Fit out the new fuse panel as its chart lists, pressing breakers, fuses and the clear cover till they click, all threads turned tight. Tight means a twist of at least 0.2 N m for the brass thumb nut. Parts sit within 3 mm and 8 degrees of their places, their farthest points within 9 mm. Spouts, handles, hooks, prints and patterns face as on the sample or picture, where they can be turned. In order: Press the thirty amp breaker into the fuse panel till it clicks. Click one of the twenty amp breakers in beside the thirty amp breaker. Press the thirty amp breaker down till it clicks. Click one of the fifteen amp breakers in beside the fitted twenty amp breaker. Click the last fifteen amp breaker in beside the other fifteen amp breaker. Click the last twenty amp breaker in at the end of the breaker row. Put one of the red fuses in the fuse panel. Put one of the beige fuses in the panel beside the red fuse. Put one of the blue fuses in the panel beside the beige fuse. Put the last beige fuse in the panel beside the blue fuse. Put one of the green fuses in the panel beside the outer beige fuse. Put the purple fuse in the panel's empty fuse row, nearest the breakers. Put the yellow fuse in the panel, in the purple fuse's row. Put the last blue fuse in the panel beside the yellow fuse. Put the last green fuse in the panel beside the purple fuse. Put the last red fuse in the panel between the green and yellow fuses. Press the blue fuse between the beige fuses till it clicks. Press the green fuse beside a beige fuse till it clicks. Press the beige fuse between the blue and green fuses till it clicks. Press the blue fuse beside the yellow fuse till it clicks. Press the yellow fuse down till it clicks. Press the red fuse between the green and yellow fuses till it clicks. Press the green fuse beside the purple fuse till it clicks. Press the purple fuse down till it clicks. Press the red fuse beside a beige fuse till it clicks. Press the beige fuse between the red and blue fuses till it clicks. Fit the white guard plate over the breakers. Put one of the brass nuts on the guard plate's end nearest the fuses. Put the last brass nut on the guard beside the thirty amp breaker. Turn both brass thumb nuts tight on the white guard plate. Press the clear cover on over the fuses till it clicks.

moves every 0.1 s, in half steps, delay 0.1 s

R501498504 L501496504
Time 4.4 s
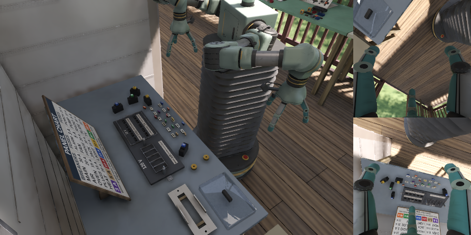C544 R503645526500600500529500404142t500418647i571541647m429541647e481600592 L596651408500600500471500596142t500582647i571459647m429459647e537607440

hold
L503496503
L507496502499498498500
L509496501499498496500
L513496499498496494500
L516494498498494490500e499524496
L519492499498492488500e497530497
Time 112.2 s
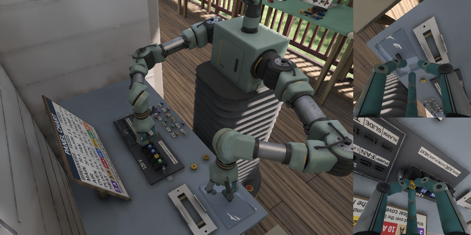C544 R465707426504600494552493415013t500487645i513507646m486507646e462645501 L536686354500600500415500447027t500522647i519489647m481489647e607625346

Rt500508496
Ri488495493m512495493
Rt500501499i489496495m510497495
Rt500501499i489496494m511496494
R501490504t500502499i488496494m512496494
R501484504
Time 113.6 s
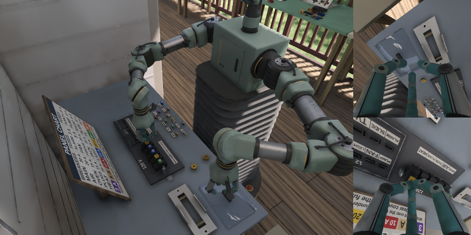C544 R465702426504600494552493415002t500492645i508504647m491504646e461641501 L537686355500600500415500447027t500522647i519489647m481489647e607625346

R503498501503500503500t500504500m504498500
R502500499509498507500i496498499m505498500
R503504497512496508500t500504498i493496497m506497497
R503508497t500505497i493495496m506496496 L501496502
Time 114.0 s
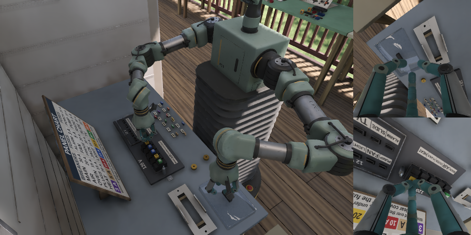C544 R465702426503600496552495415000t500493647i507504648m493504648e461641500 L537686355500600500415500447027t500522647i519489647m481489647e607625346

R503508501505498502500i493495496m506496496
R501508504
R501510504t500505498
R501516504
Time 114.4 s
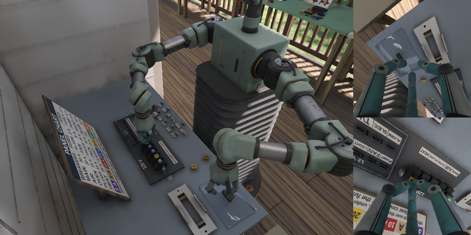C544 R465704426500600500553500415000t500493647i506504648m493504647e462640497 L537686354500600500415500447027t500522647i519489647m481489647e607625346

R501522504
R502528506
R500536506t500518490i478488485m521488485
R501542508t500529479i465480467m534481468
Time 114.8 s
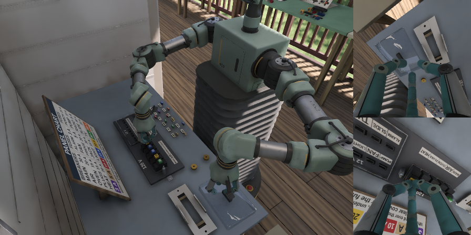C544 R465704426500600499553499415000t500493647i506503647m493504647e463641496 L537686355499600500415499447027t500522647i519489647m481489647e607625346

R500546506t500535472i460477455m540477456
hold
hold
Ri461477457m538478458
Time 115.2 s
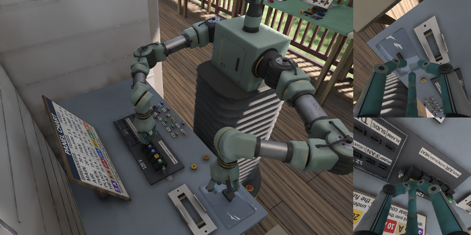C544 R465705426500600499553499415000t500495646i505503646m495503646e463641496 L537686355499600500415499447027t500522647i519489647m481489647e606625346

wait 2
R500530504
R499516503
R499502503
R498492501
